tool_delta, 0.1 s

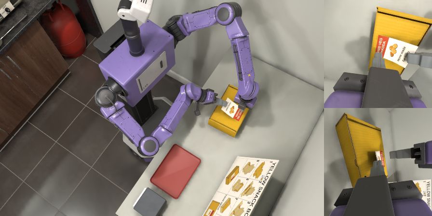R 208 1414 631, 85 51 -11, 46 -84 -28, 0. L 300 1404 598, 5 100 -2, -86 5 51, 0. Base. Camera 1531, -7 91 40, 100 8 0

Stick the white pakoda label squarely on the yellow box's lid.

R498481507500500500499 L513514529500500500500 B500500500
